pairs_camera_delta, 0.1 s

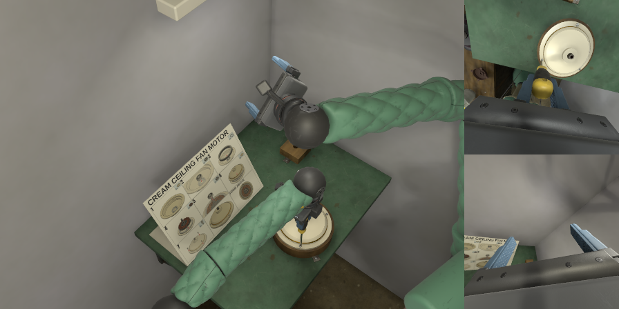R 73 -161 1086, -34 -51 79, 49 -81 -32, 110. L 220 203 1458, 5 61 79, 63 -63 45, 31. Camera 2392, -4 -60 -80

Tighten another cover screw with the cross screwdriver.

R: position x=-1 y=+0 z=+1 | L: position x=+0 y=+0 z=-1 rotation rx=-1.1 ry=-16.4 rz=-21.4 grip=-11
